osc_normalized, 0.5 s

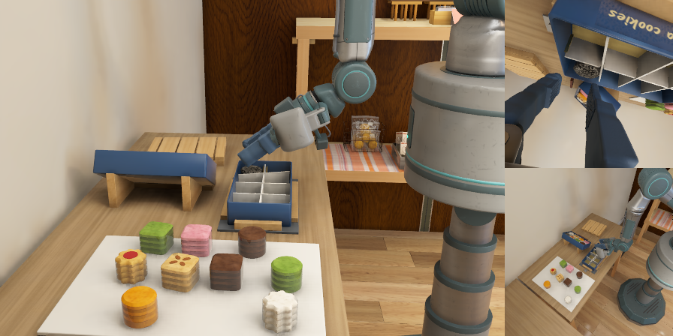R 431 373 75, 74 26 -62, -33 94 0, 45. Base. Camera 39 1263 416, 37 -86 -35, -92 -39 0

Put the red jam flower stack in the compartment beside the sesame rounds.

[-0.308, -0.078, 0.068, -0.066, 0.156, 0.000, 0.48, 0.000, 0.000, 0.000]
